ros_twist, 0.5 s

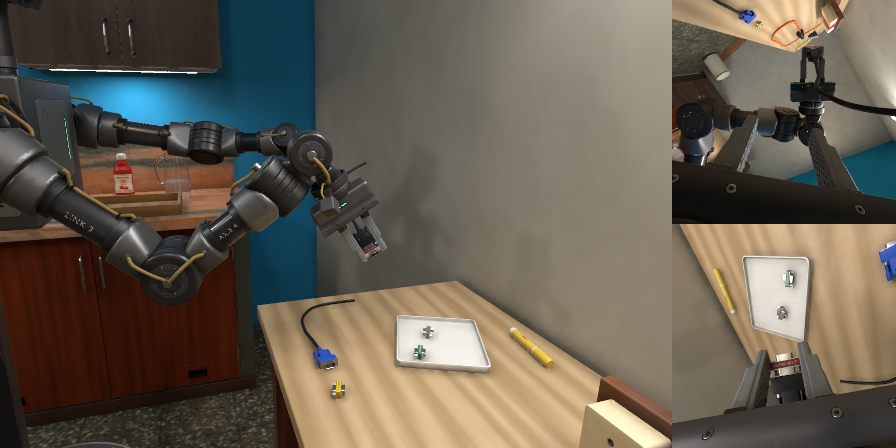R 700 -368 190, 53 -6 -85, -83 15 -53, 30. L 644 -93 256, -16 -97 -16, 65 -23 72, 55. Camera 407 -1095 440, 29 92 -25, 96 -30 0

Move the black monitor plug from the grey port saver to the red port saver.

right_twist: {linear: {x: -0.012, y: -0.181, z: -0.102}, angular: {x: -0.72, y: 0.64, z: 0.18}}
right_gripper: {position: 0.000}
left_twist: {linear: {x: 0.000, y: 0.000, z: 0.000}, angular: {x: 0.00, y: 0.00, z: 0.00}}
left_gripper: {position: 0.055}
